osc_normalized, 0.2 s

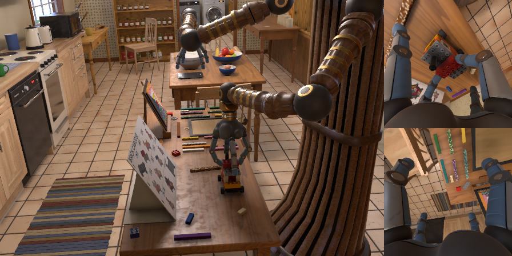R 258 -852 1074, 0 0 -100, 98 18 0, 195, tips 0 -110 179, 109 0 179, 0 109 179, -109 0 179. L 497 40 878, 5 13 -99, -93 36 0, 57, tips 0 38 178, 124 0 174, -1 -38 177, -116 0 177. Base. Camera 1150 1199 1598, -36 -85 -39, -91 41 -4

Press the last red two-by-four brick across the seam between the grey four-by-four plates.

[0.000, 0.000, 0.000, 0.000, 0.000, 0.000, -1.00, 0.000, 0.000, 0.000, 0.000, 0.000, 0.000, 0.000, 0.000, 0.000, 0.000, 0.000, 0.000, -0.003, 0.001, -0.019, 0.000, 0.000, 0.000, 0.57, 0.000, 0.000, 0.000, 0.000, 0.000, 0.000, 0.003, 0.008, -0.003, 0.000, 0.000, 0.000, 0.000, 0.000, 0.000]
